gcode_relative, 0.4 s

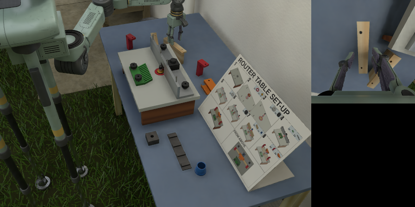R 780 245 116, 0 0 -100, -96 -28 0, 48. Base. Camera 249 -1058 1030, 22 67 -71, 95 -30 1

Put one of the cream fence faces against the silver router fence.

G91 G1 X0.0 Y-0.1 Z-25.4
